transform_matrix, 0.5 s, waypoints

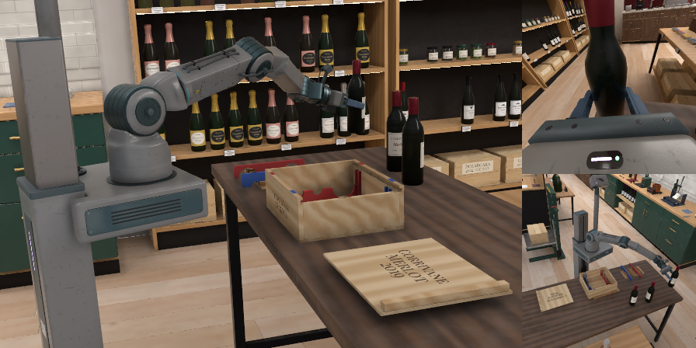R 907 264 989, 94 -6 -33, -6 -100 0, 59. Base. Camera -413 -1408 1306, 48 84 -25, 86 -50 -5
matrix: 0.328 -0.064 0.943 0.907 -0.023 -0.998 -0.059 0.264 0.945 -0.002 -0.328 0.989; gripper: 0.059
base: 0.000 0.000 0.000

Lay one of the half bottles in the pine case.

matrix: 0.533 -0.475 0.700 0.797 -0.404 -0.870 -0.283 0.159 0.743 -0.132 -0.656 1.007; gripper: 0.048
